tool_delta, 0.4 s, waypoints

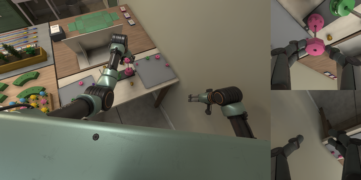R 374 645 248, 3 95 30, -99 0 11, 57, tips 0 -38 146, 12 36 147, -12 36 146. L -60 642 552, 9 95 29, -96 0 29, 41, tips 0 29 145, 12 -28 147, -12 -29 146. Base. Camera 815, 0 90 44, 100 0 0

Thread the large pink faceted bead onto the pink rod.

R500500500500500500501t500500500i500500500m500501500 L517500554500500500485t500489498i500510497m500510498 B500500500
